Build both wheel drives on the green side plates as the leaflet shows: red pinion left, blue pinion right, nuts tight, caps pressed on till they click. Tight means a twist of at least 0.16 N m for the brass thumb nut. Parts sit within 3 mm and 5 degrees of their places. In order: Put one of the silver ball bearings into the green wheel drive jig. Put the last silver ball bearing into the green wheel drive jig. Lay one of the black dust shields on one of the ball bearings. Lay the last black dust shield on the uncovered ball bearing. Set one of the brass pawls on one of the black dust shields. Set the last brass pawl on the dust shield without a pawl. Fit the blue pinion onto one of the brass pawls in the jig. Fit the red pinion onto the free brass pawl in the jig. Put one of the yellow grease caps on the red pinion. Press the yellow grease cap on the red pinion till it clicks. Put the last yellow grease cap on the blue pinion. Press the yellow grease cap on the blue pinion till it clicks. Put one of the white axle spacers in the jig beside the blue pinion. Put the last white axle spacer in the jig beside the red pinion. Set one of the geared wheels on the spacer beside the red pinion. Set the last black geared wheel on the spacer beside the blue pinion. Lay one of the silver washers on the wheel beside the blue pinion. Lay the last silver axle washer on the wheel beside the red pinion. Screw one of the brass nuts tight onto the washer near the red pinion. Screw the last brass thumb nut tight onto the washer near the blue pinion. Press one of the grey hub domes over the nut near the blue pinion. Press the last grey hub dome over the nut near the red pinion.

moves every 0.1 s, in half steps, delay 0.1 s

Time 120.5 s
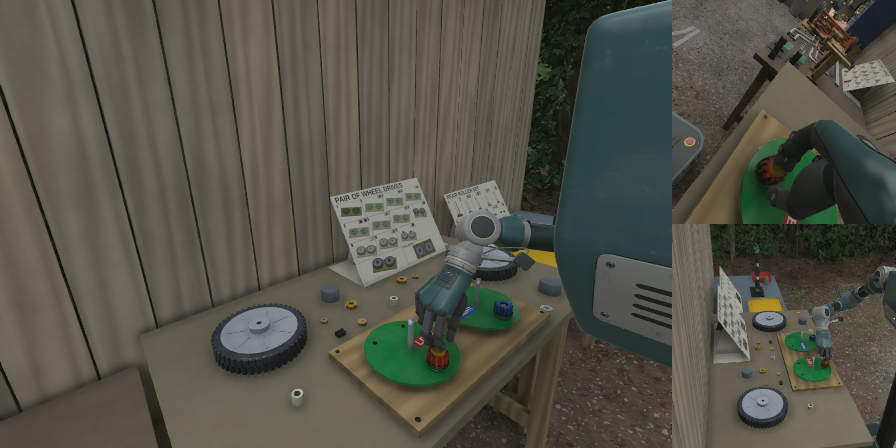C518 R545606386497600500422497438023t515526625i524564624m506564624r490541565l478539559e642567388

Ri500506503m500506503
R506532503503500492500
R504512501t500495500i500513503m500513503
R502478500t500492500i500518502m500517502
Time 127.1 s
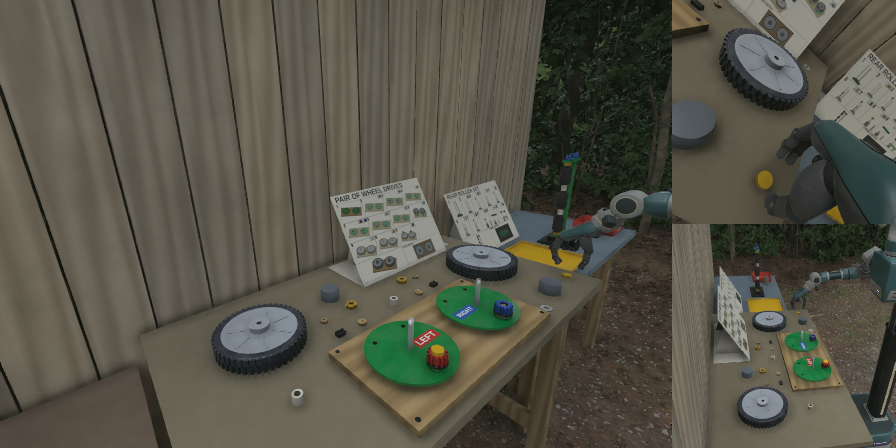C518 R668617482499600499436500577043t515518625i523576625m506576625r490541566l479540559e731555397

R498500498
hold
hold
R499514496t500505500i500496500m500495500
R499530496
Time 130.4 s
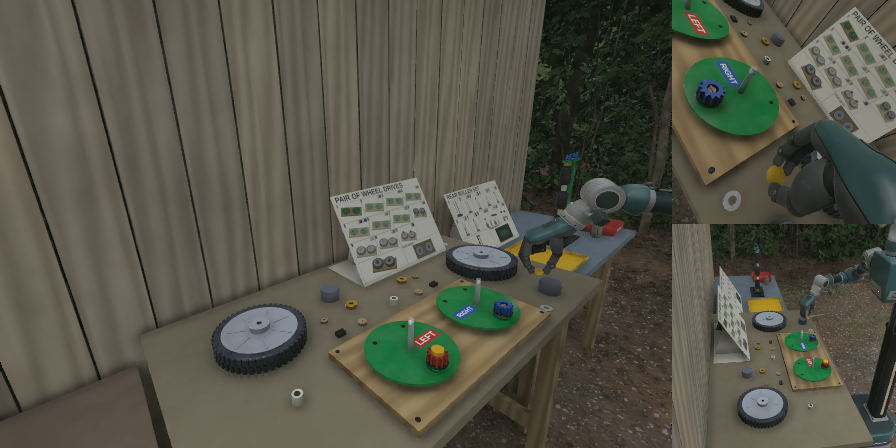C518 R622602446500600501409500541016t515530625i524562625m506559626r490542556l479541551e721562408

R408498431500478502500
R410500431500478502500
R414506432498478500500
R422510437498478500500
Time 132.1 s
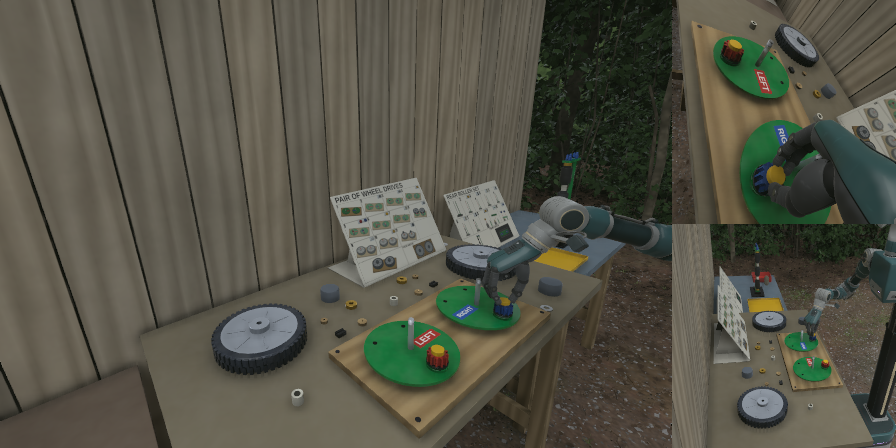C518 R591607423500600500401500512016t515530625i524562625m506559626r490542556l478541551e695579411

hold
R500500498
hold
hold
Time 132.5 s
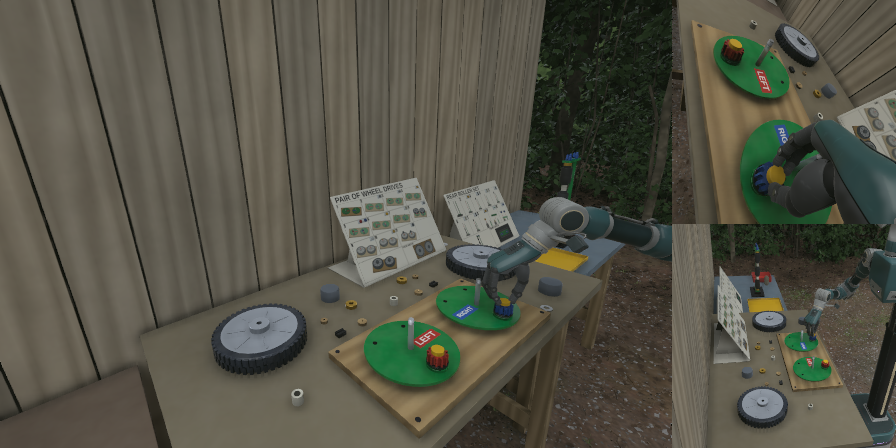C518 R591608423500600500401500512016t515530625i524562625m506559626r490542556l478541551e695579411

Rt501508498i499496499m500496498
R500502498t499500500i500499500m500499500
Rt500499500i500501500m500501500
R500500498t500499500i500502500m500502500
R501488496t500499500i500503500m500503500
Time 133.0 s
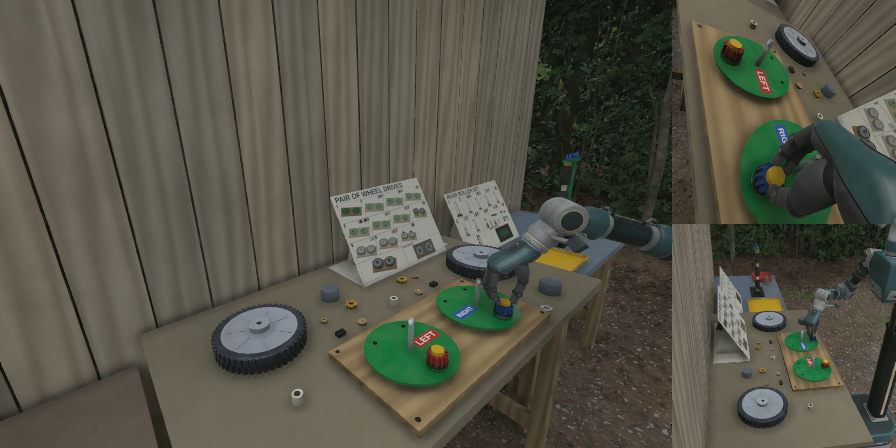C518 R591608423499600500401499512019t515527625i524563625m506560626r490542556l478541551e695579411

R501476496t500498500i500503500m500504500
R505474497t500496500i500505500m500508500r500499504l500499501
R511482495t500498500i500502500m500506500l500498505
R519492493i500501500r500497505e519496495
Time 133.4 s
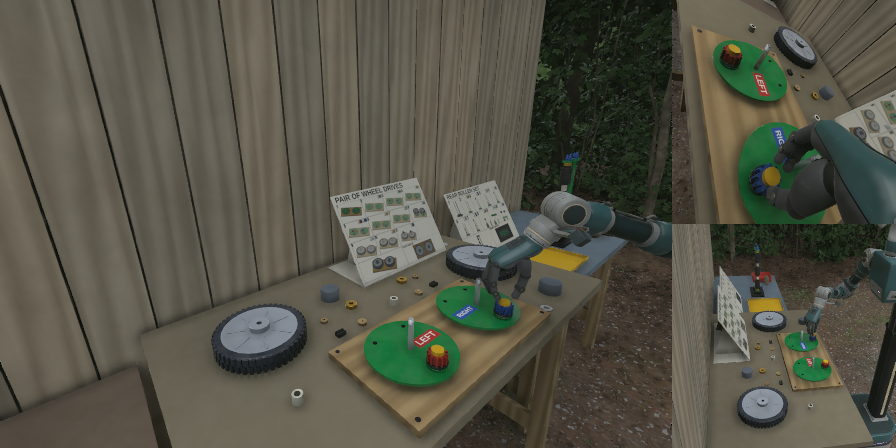C518 R592604423500600500401499512027t515525625i524567625m506566626r490541558l478541552e695579412

R526498489r500499505l500499503
R521506491t500501500r500500504l500500502
R511512493r500501504
R503520496r500500502l501500502
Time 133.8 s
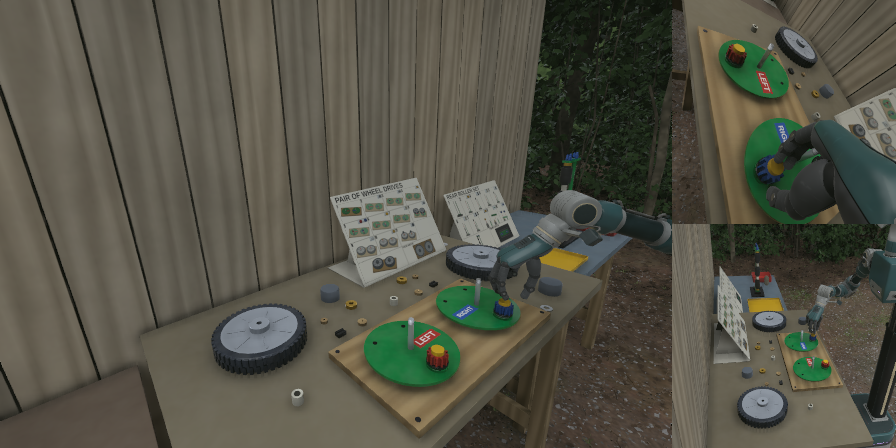C518 R596605422499600500401499512028t515525625i524567625m506568626r490540564l478539557e699578411

R500524498r500500502
R500528498502500498500i499501500l501500502
R502534498
R504532499i500503501
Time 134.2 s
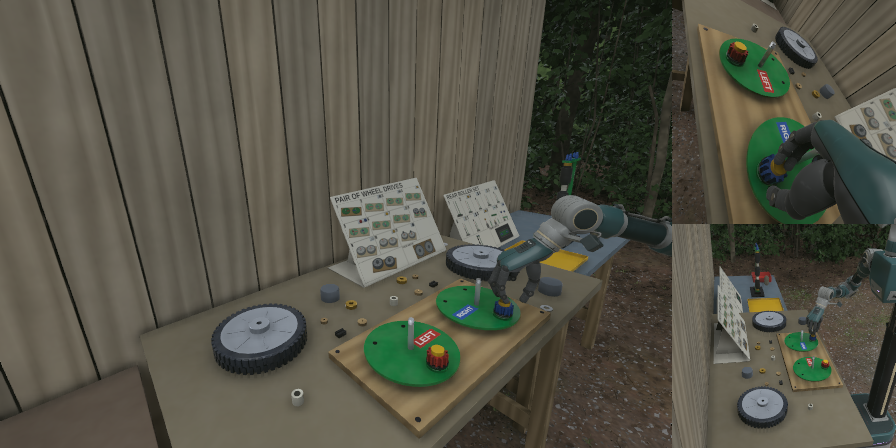C518 R595606421497600501401497512025t515525625i524565624m506565624r490540566l479539558e700578410

Ri500505502m500504502
hold
Ri500506503m500505503
Ri500507503m501506503
R502516498t500495500i500514503m501512503
R496490497t500494499i501516502m501514502
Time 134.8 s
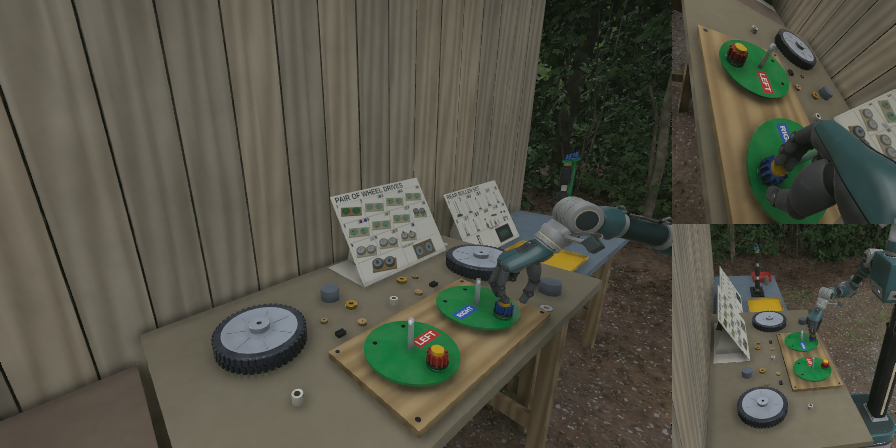C518 R595606421496600502401496512025t515525625i523565624m506566624r490540566l479539559e700578409

R470474496i501517502m501514502
R436468493
R408474493t500499500i500497499m500498499
R395484498i500493499m499494499
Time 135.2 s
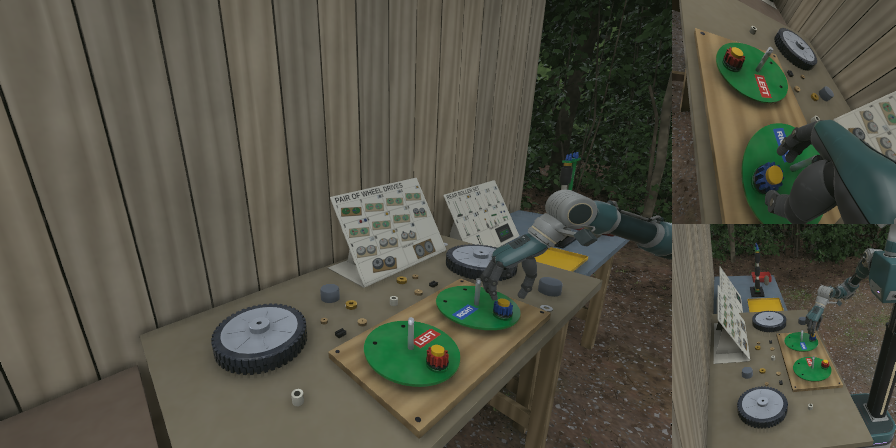C518 R590603421499600501401499512046t515520624i524582627m507580627r490540566l479539559e692580412

R390490509i500493499
R390496519
R393502532i500498500
R396506540
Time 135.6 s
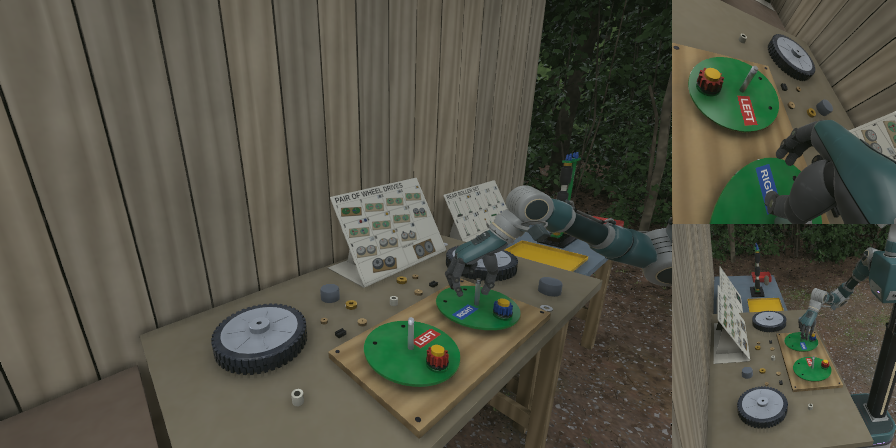C518 R569600423500600501401500512040t515519624i524575626m506575626r490540566l479539559e669584416

R400510551
R407514560500500502500
R414520567e427464528
R421526574e436456538
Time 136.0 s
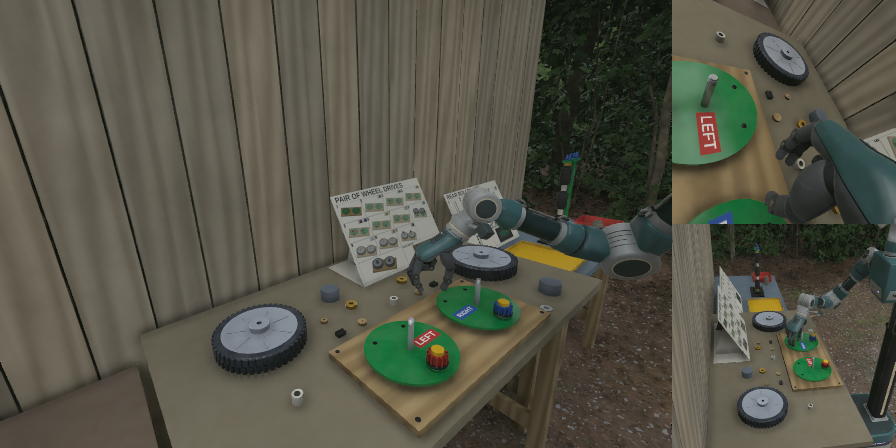C518 R546602434501600500401501511040t515519624i524574626m506574626r490540566l479539559e646578421

R433532578
R445540579
R461544563
R480542542
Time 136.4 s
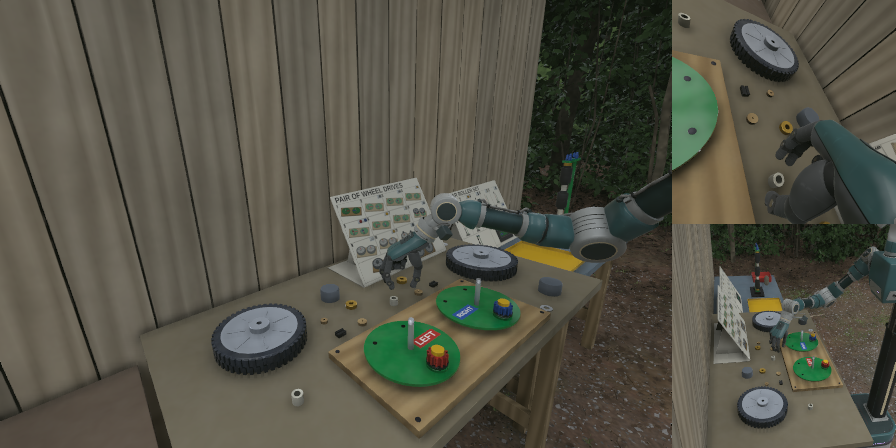C518 R534608448501600500401501511040t515519624i524574626m506574626r490540566l479539559e637572425

R493532519
hold
R500504498
hold
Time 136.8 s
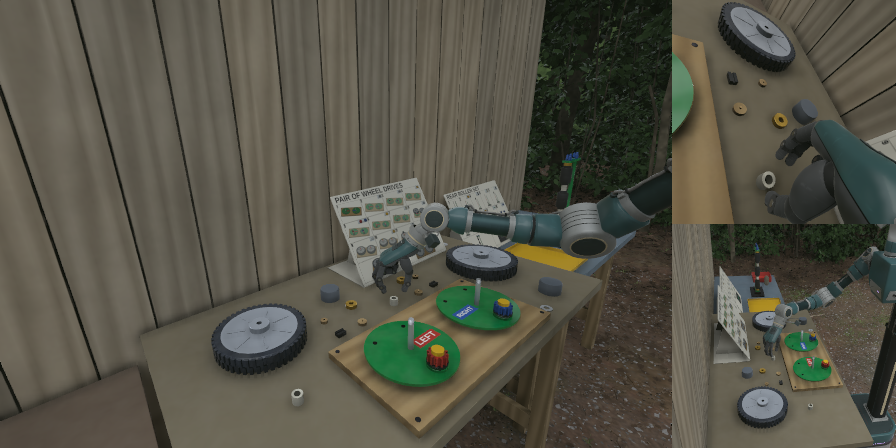C518 R531614454500600500401500511040t515519624i524574626m506574626r490540566l479539559e633570425

hold
R500516498t500502500i500496500m500497500
R502530498t500504500i500494500m500494500
R503536496t500504500i500494500
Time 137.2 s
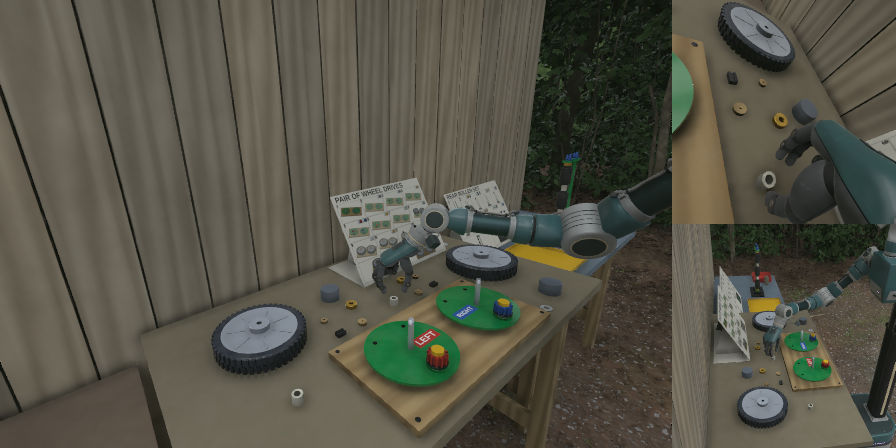C518 R531615454500600500401500511039t515520624i524573626m506574626r490540566l479539559e633570425

R501528496t500504500i500494500m500494500
R501518496t500504500i500494500m500494500
R500510498t500504500i500494500m500494500
Rt500504500i500494500m500494500
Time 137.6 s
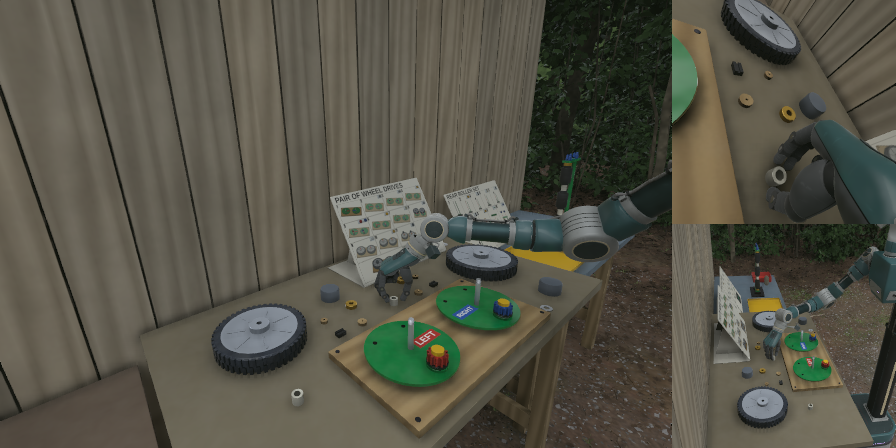C518 R531621453500600500401500511026t515524624i524565626m506566626r490540566l479539559e633572423

Rt500504500i500494500m500494500
Rt500504500i500494500m500494500
Rt500502500i500493499m500494499
Rt500504499i499497499m500498499
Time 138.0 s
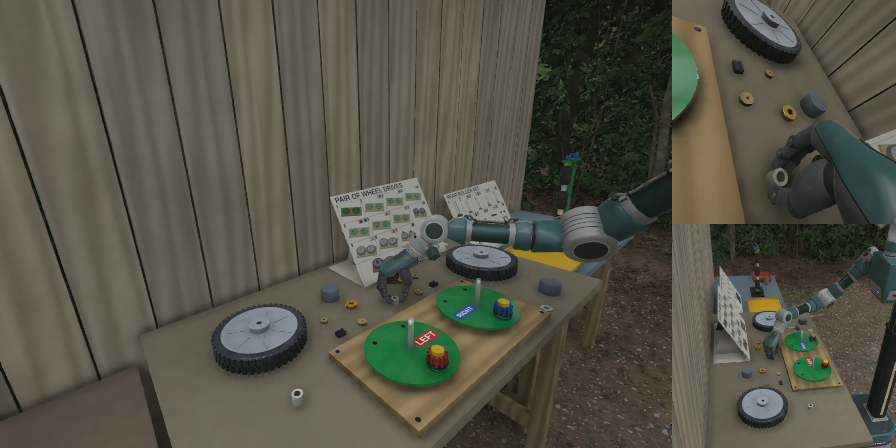C518 R531622454500600500401500511017t515528625i524559626m506560626r490540566l479539559e633572423

Rt500510497i499497498m500497498r500500498l500500499
Rt501516495i498495498m500496497r500500497l500500497
R500496498t501516496m500494497
R503478496i498492497m500492496r500500497
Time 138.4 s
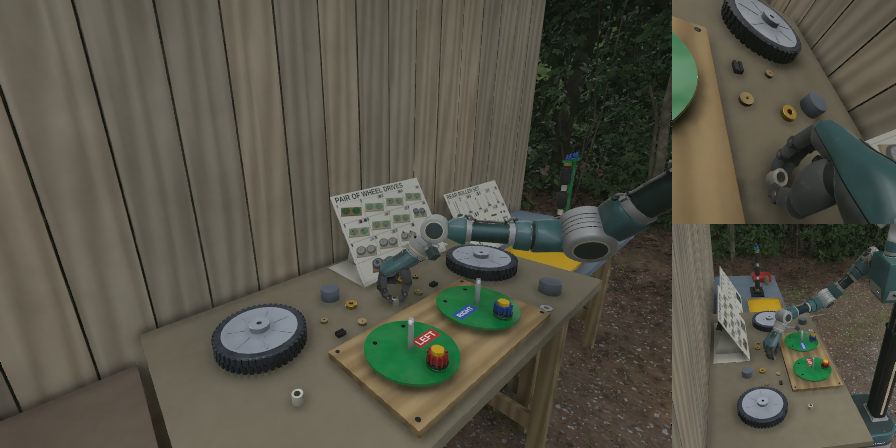C518 R531622454500600500401500511014t515529624i524558626m506559626r490540565l479540558e633572423

R505456495i498491497r500500497l501501498
R519428491l501501498
R537410483m499493497r500500497l501501498
R560408476t502515496l500500498
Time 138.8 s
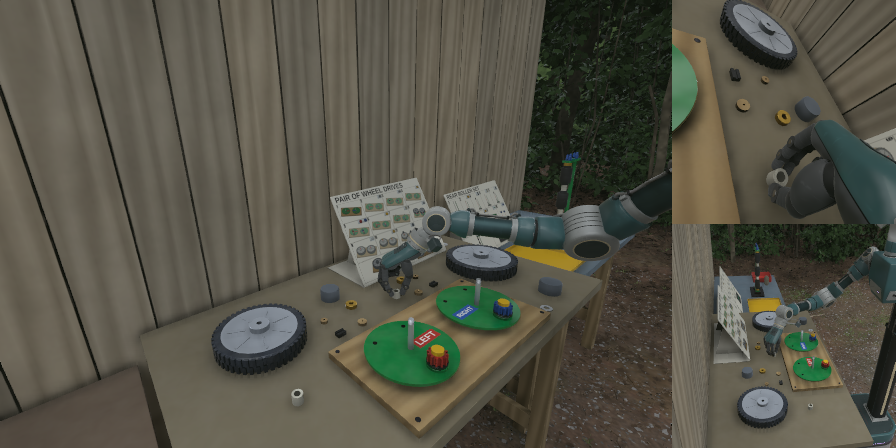C518 R534612453499600501401499511014t515529624i524557626m507559625r490540561l479540555e638572426

R577418468r500501497l500500498
R594434462
R600446459r500501498l500501498
R607458458
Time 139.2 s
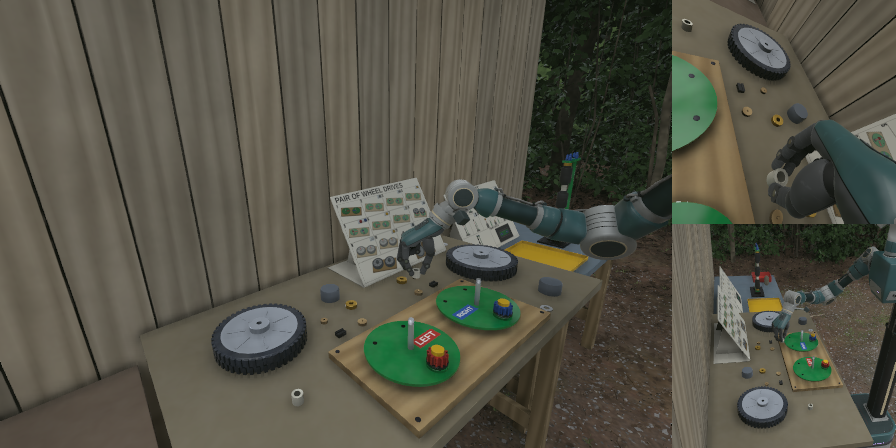C518 R550596447499600501401499512014t515529624i524557626m506559625r490541558l479541552e654574428

R607468456r500501498
R607480456
R601490457
R579502466r499502499
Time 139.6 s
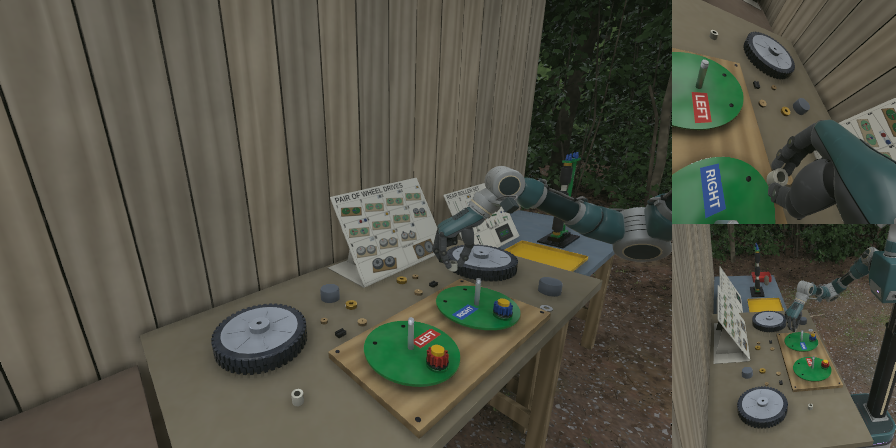C518 R571591439499600501401499512014t515529624i524557626m506559625r490542556l478541551e673575427

R554510477
R526510489
hold
hold
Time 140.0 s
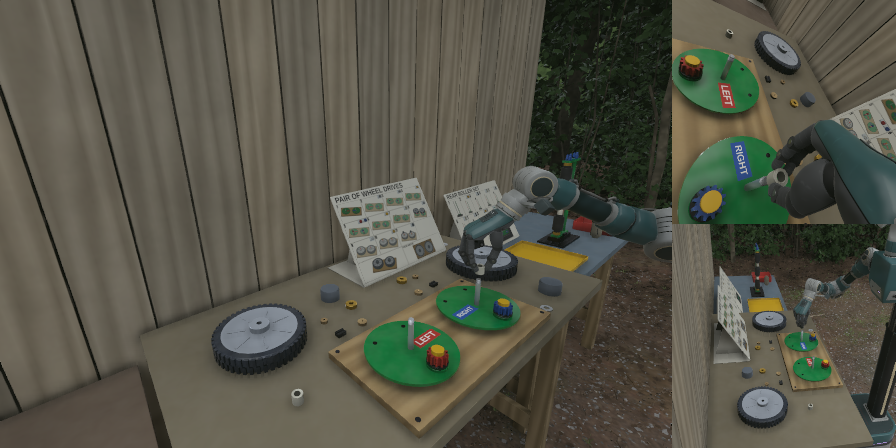C518 R581592435500600501401499512014t515529624i524557626m506559625r490543556l478542551e681575425

R499500496
hold
hold
R499508494
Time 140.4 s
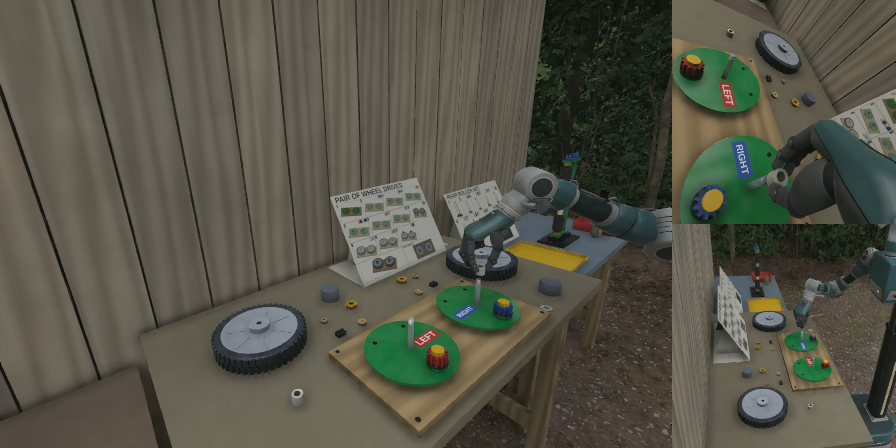C518 R581592435500600501401500512014t515529624i524557626m506559625r490543556l478542551e681575425

R497516494
R497518494
R499512496
R500510498
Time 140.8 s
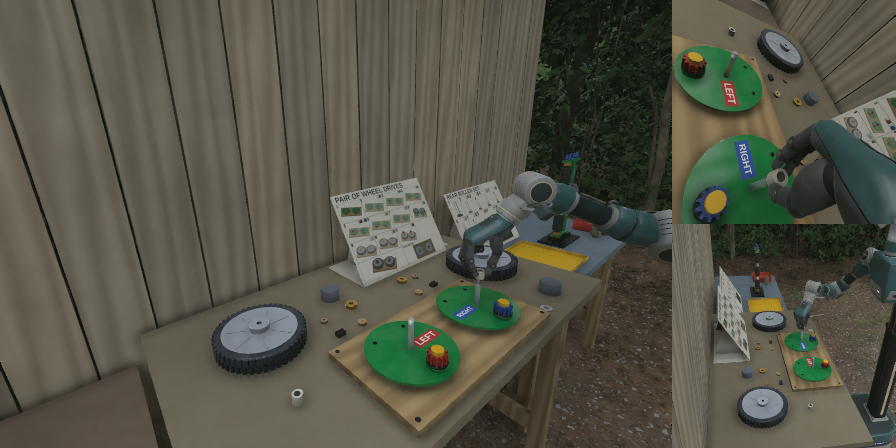C518 R580595435500600500401500512014t515529624i524557626m506559625r490543556l478542551e681576424

R500510498
R500508498
hold
hold
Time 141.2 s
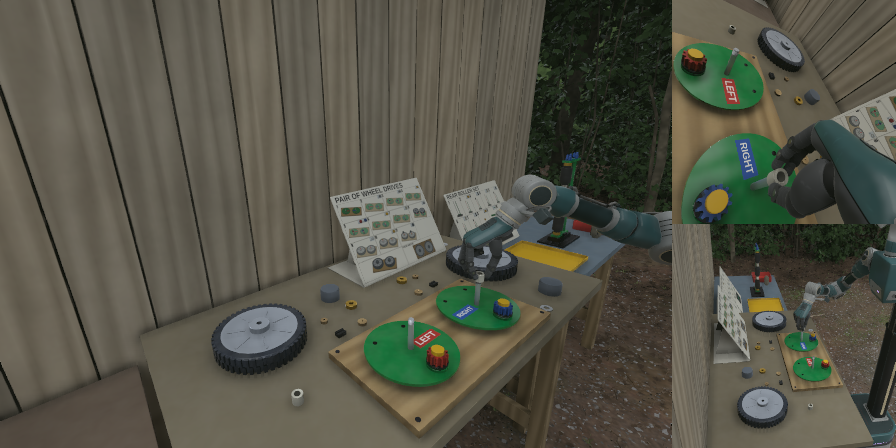C518 R580597435500600500401500512014t515529624i524558626m506559625r490543556l478542551e682576423

hold
R501512496
R501528496
R501546496
R501556496
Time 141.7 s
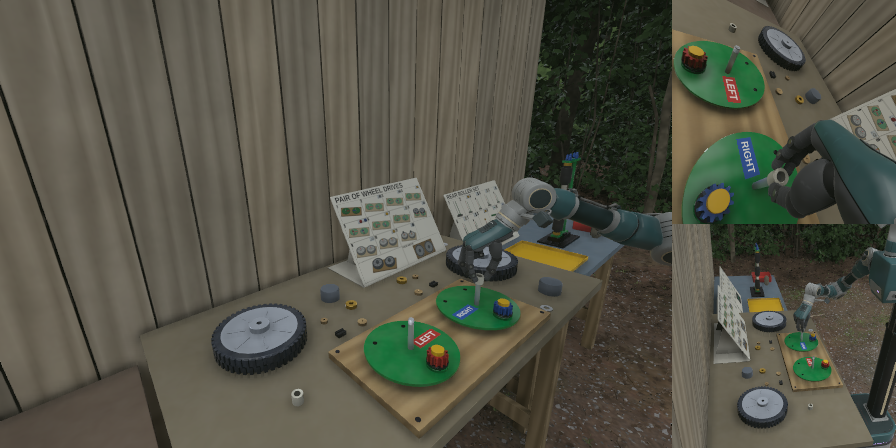C518 R580599435500600500401500512014t515530624i524558626m506559625r490543556l478542551e682577422

R501556496
R503550494
R503536494
R503524496
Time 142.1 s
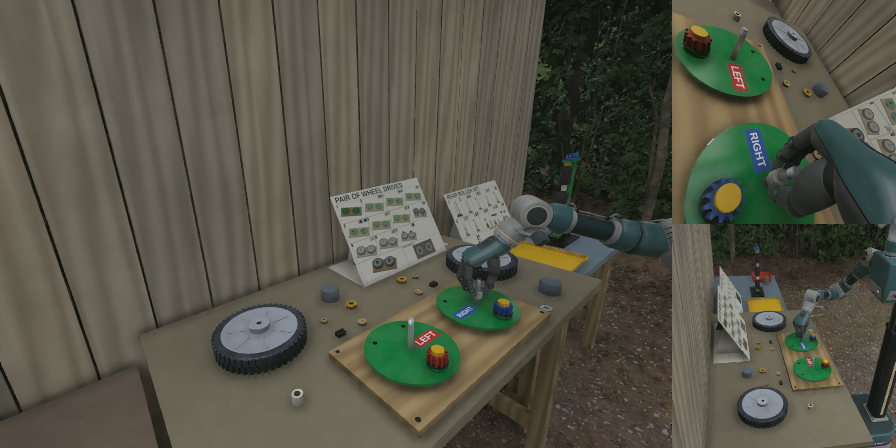C518 R580609435500600500401500512014t515530624i524558626m506559625r490543556l478542551e684579419

R501512496
hold
hold
hold
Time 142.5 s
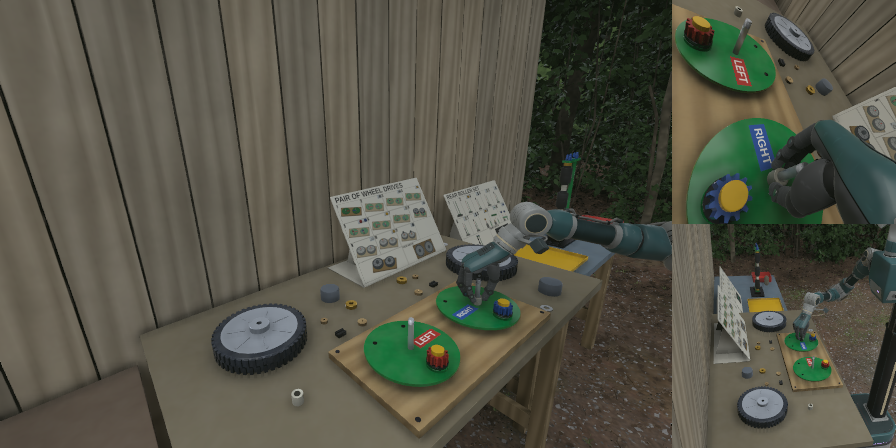C518 R580613435500600501401499512013t515530624i524558626m506560625r490543556l478542551e685579418

R501502496t501507499i499495499m500496499
R501504496t500501500i500499500m500499500
Rt500499500i500501500m500501500
Rt500498499i500502499m500502499
R501502496i500502499m500502499
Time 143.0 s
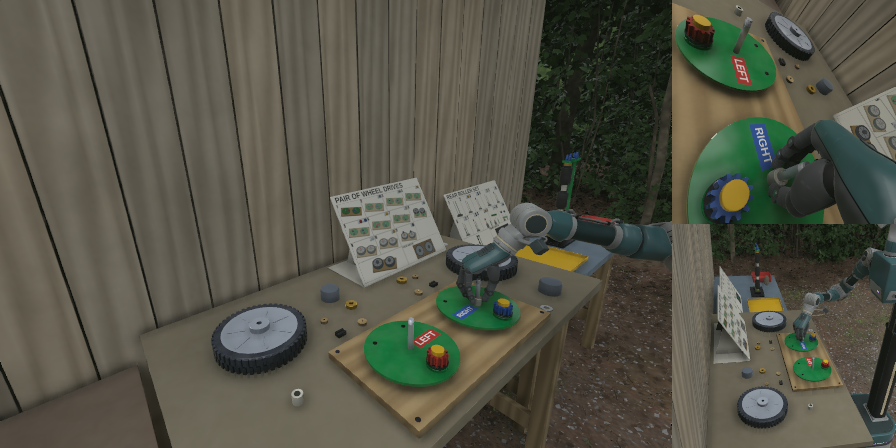C518 R580613435500600500401500512017t514529624i524560626m506562626r490543556l478542551e685579418

R501498496t500497500i500503500m500502500
R500482498t500492500i500511500m500509500r500498504l500500502
R498462498t501490501i500513500m500514500r500499503l500499503
R493434495t501493500m500511499r500498507l501497504
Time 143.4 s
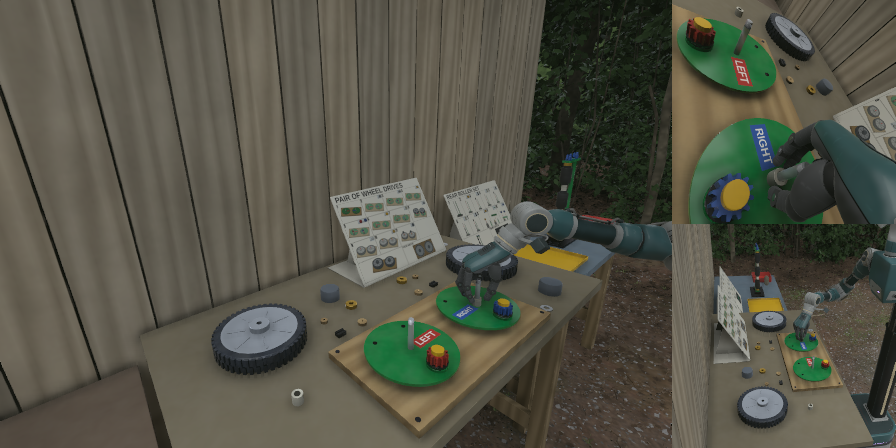C518 R581611434500600500401500512028t514524624i524566626m506567626r490542557l478541552e685579418

R485414490t501498500m501504500r500500504l501498505
R472404480r500500504l500500503
R458410468t500501500r500500502l500500503
R439424455m500499500r500500502
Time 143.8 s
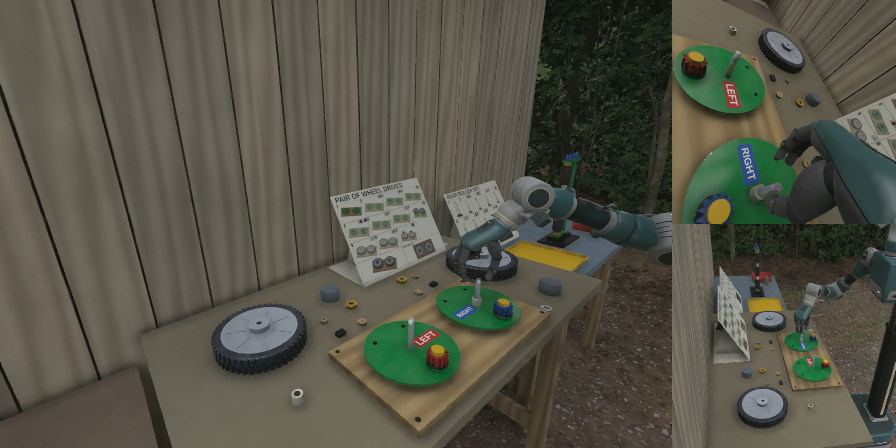C518 R576593431500600501401500512039t515520624i524574626m507574625r490541563l478540557e676577424

R428446450r500500502l501499502
R426476450r500500502
R437504455
R458522468r500499501
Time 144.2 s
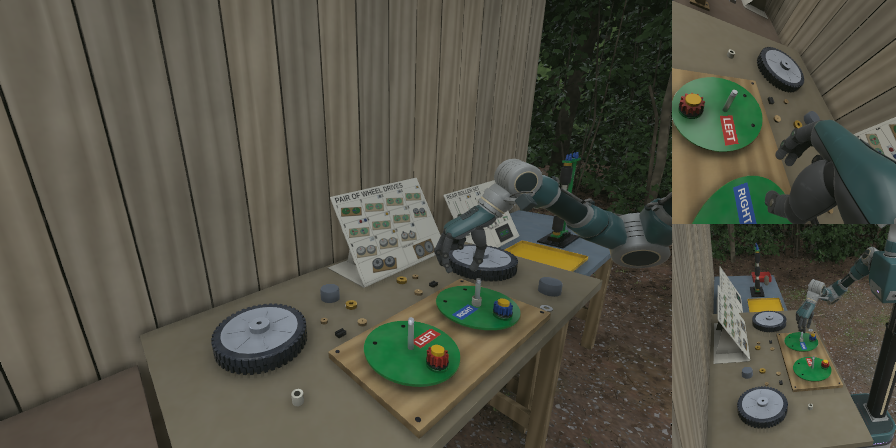C518 R562587422500600501401500512039t515520624i524574626m506574625r490541565l479539559e659578424

R478528483
R493520493
hold
hold
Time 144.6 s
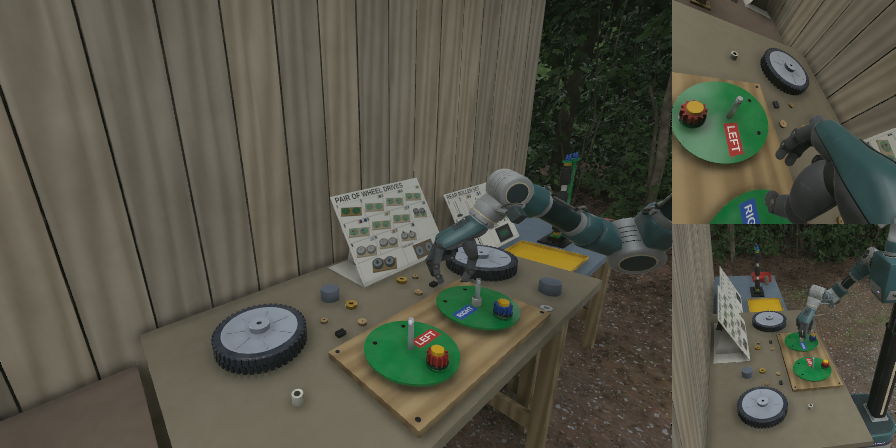C518 R559590420500600501401500512039t515520624i524574626m506574625r490540566l479539559e657579422

hold
B500501500
B501506500
B503517500
B506530500
B509543500
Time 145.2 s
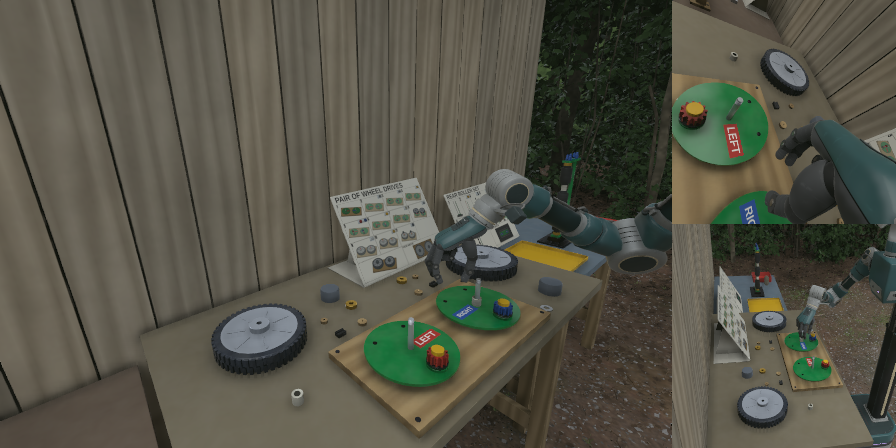C518 R557590419500600500401499512039t515520624i524574626m506574625r490540566l479539559e652579419

B511553501
B512561501
B512565500
B513568500
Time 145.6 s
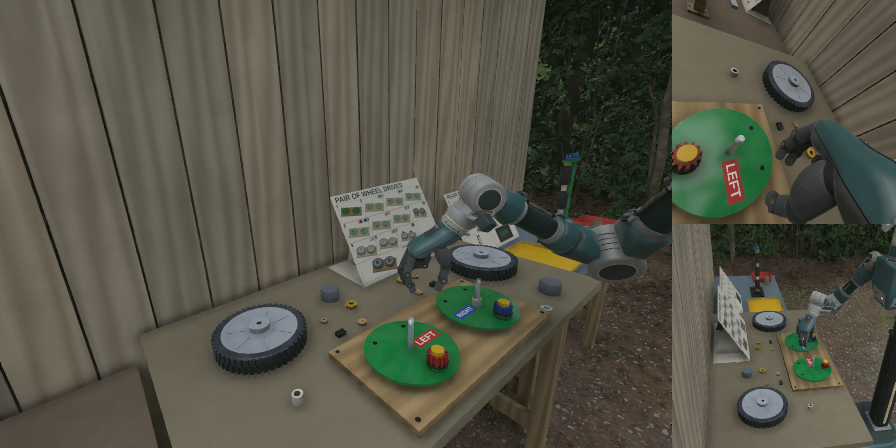C518 R536591409500600501401500512039t515520624i524574626m506574625r490540566l479539559e631579409

R502500498 B513567500
B513565500
B512560500
B510553500
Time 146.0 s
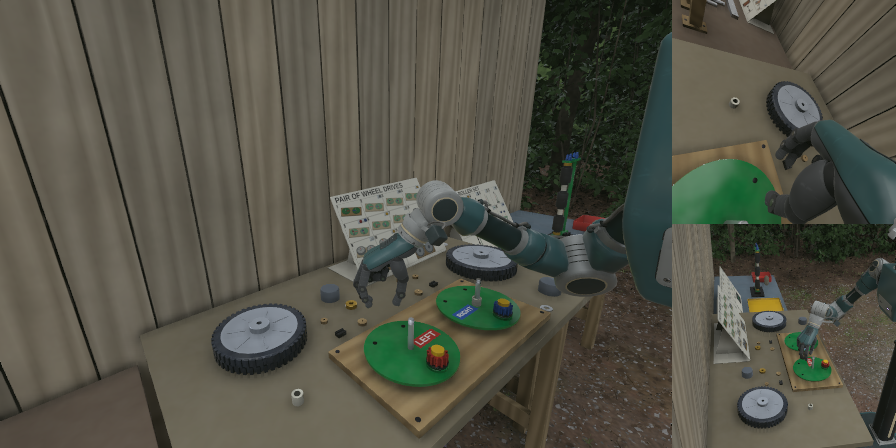C518 R515591398500600501401500512039t515520624i524574626m506574625r490540566l479539559e613579400

B508543500
B506532500
B504519500
hold
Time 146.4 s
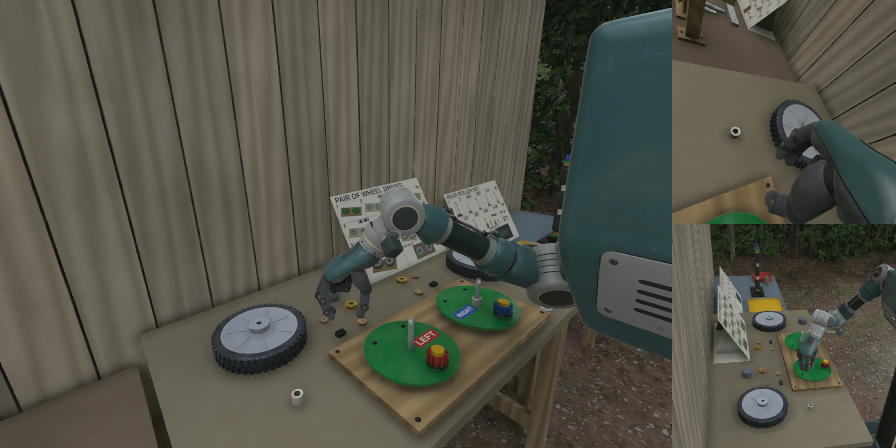C518 R498591389500600501401500512039t515520624i524574626m506574625r490540566l479539559e596579391

hold
hold
hold
hold
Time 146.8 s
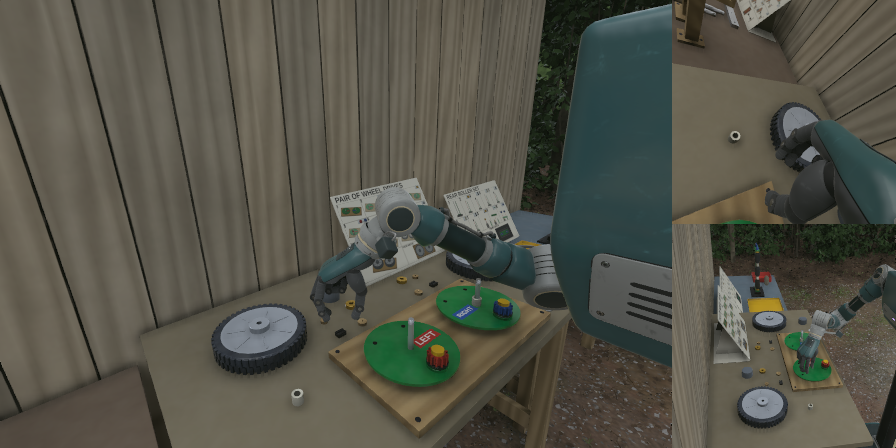C518 R497591389500600501401500512039t515520624i524574626m506574625r490540566l479539559e595579391

hold
hold
hold
hold
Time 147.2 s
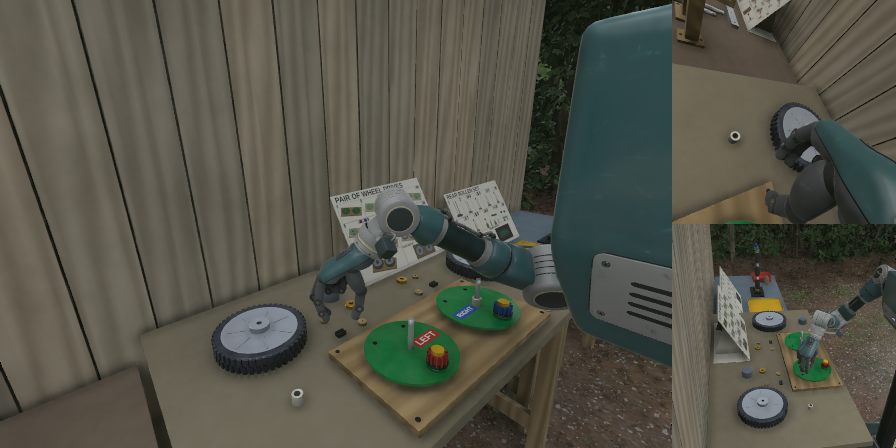C518 R496591389500600501401500512039t515520624i524574626m506574625r490540566l479539559e595579391

R486500488
R467504475
R443514458
R430528448
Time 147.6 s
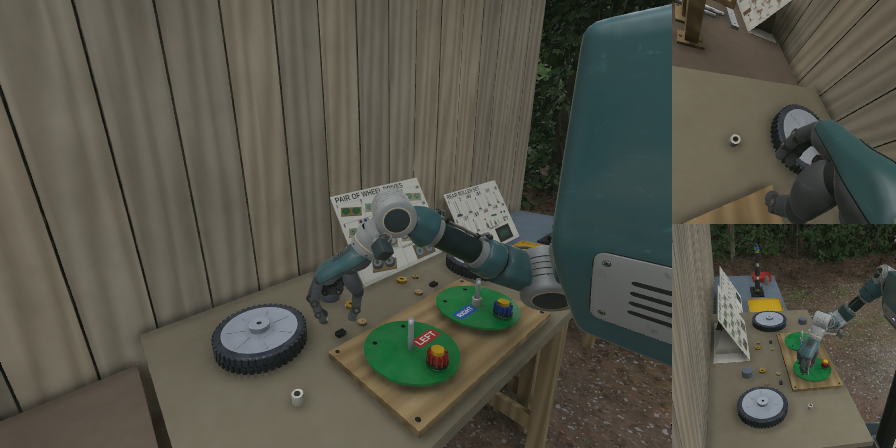C518 R494591387500600501401500512039t515520624i524574626m506574625r490540566l479539559e592580390

R425548445
R430564450
R447578460
R464584471
